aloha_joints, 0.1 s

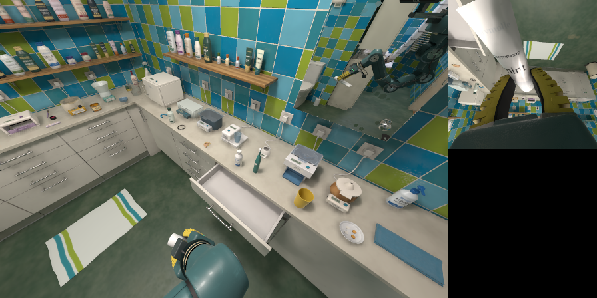R joints -5 -24 66 98 13 -107 148, 414 24 1175, 51 26 -82, -65 74 -18, 30. Torso joints 452. Base. Head -25 45. Camera 274 -35 1652, 64 -30 -71, -42 -91 0
[-0.080, -0.419, 1.150, 1.712, 0.224, -1.859, 2.577, 0.32, 0.452, 0.000, 0.000, 0.000, -0.436, 0.787]

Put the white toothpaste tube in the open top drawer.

[-0.083, -0.419, 1.150, 1.712, 0.221, -1.860, 2.578, 0.26, 0.452, 0.004, -0.011, -0.031, -0.435, 0.787]
